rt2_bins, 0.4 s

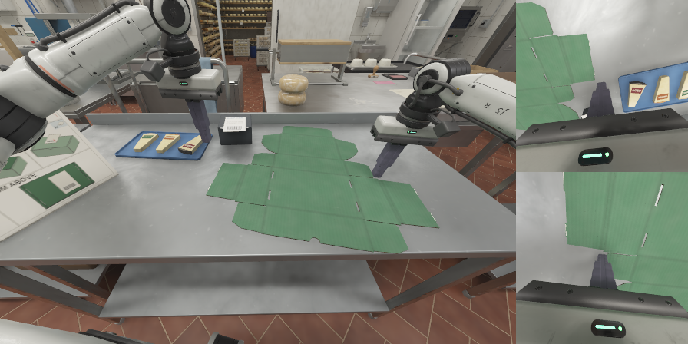R 608 -248 833, 5 0 -100, -2 100 0, 0. L 537 253 929, 13 0 -99, -7 100 -1, 0. Base. Head 13 41. Camera 151 19 1173, 73 16 -66, 22 -98 0

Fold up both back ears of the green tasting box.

0 133 123 137 128 133 159 255 172 69 94 132 141 99 255 128 128 128 128 128
